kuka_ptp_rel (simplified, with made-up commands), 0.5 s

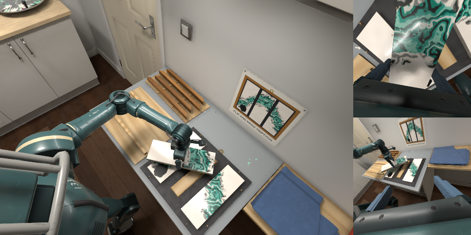R joints -25 53 64 126 -63 84 -25, 323 -359 306, 57 67 -48, 71 -69 -12, 110. L joints 76 33 -81 93 -102 92 21, 484 134 94, 0 0 -100, -62 -79 0, 103. Torso joints 366. Base. Camera 318 -192 958, 23 51 -83, 91 -41 -1

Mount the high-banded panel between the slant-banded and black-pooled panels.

L: PTP_REL {A1 -1.03, A2 -11.95, A3 1.37, A4 -11.65, A5 -3.05, A6 0.64, A7 37.73}
L: GRIP(92.7)
